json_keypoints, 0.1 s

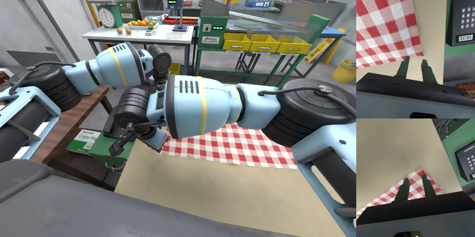R 383 144 53, 10 -1 -99, 33 94 2, 32. L 632 177 54, 10 0 -100, 35 93 3, 32. Base. Camera 210 17 443, 63 14 -77, 22 -98 0
{"right": {"points": [370.9, 144.9, 172.6, 374.4, 118.8, 52.7, 391.7, 168.3, 53.9]}, "left": {"points": [620.4, 177.3, 173.3, 641.3, 201.2, 54.7, 623.0, 152.8, 53.0]}, "base": [0.0, 0.0, 0.000]}

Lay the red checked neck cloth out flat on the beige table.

{"right": {"points": [370.8, 144.1, 168.5, 378.3, 117.8, 48.8, 388.2, 169.3, 49.6]}, "left": {"points": [620.1, 176.4, 169.2, 637.4, 202.3, 50.5, 626.5, 151.6, 49.1]}}
